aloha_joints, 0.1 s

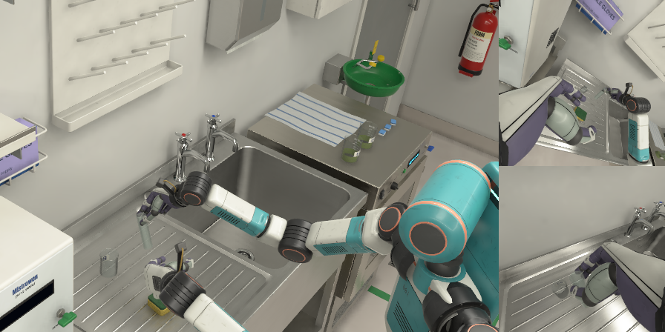R joints 32 37 8 77 7 -77 86, 598 -587 218, 59 11 -80, 0 -99 -14, 21, tips 15 27 123, 23 63 123, 6 63 123, -7 28 64, -17 30 57. L joints 83 9 -73 62 -65 54 -128, 571 -194 398, -55 -76 -34, -82 41 40, 52, tips 15 -14 122, 24 -81 123, 6 -81 123, -8 -31 78, -18 -32 70. Torso joints 576. Camera 811 1021 1511, -25 -80 -55, -97 21 13
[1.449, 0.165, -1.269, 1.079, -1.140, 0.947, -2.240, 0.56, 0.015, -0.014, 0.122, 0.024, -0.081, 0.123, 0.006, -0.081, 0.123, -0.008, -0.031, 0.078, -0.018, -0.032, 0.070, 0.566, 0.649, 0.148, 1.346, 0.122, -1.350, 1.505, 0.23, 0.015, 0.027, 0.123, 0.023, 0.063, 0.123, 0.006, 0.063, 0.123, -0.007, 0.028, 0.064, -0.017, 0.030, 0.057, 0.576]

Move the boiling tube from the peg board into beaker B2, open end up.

[1.447, 0.168, -1.269, 1.080, -1.140, 0.946, -2.241, 0.56, 0.015, -0.014, 0.122, 0.024, -0.081, 0.123, 0.006, -0.081, 0.123, -0.008, -0.031, 0.078, -0.018, -0.032, 0.071, 0.587, 0.634, 0.133, 1.305, 0.095, -1.282, 1.520, 0.06, 0.016, 0.043, 0.118, 0.023, 0.057, 0.121, 0.005, 0.051, 0.118, -0.008, 0.028, 0.062, -0.016, 0.031, 0.057, 0.576]
